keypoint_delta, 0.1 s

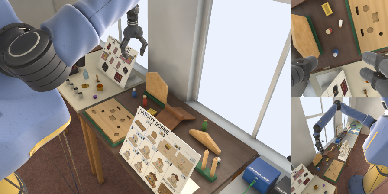R -74 653 1311, 0 100 0, -95 0 -30, 73, tips 0 -48 177, 15 47 178, -15 47 178. Base. Camera 1048, 0 60 80, 100 1 0

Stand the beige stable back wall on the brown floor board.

R528518512490500504510501498t500505500i500495500m500495500 B500500500
